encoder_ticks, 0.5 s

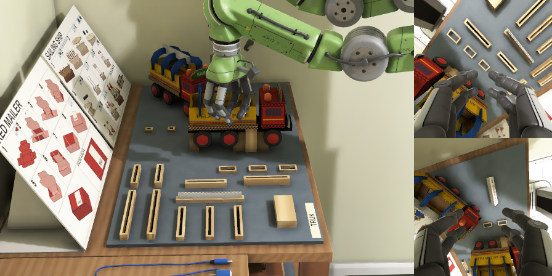R joints 12 -21 83 61 76 -165 -105, 475 -280 199, 9 0 -100, -97 21 -8, 70, tips 19 -43 147, 18 43 147, -18 43 146, -18 -42 147. L joints -13 -13 81 45 119 150 -6, 494 101 159, -1 -1 -100, 73 68 -1, 18, tips 19 17 146, 18 -17 146, -18 -16 146, -18 17 146. Torso joints 752. Base. Camera 513 1531 833, 2 -89 -46, -100 -1 -3
2190,1810,2989,2747,2915,174,856,70,19,-43,147,18,43,147,-18,43,146,-18,-42,147,1902,1896,2970,2564,3399,3755,1982,18,19,17,146,18,-17,146,-18,-16,146,-18,17,146,752,0,0,2048

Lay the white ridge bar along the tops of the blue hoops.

2190,1809,2989,2747,2914,174,856,70,19,-43,147,18,43,147,-18,43,146,-18,-43,147,1997,1955,2812,2641,3440,3697,2184,18,19,17,146,18,-17,146,-18,-16,146,-18,16,146,752,0,0,2048
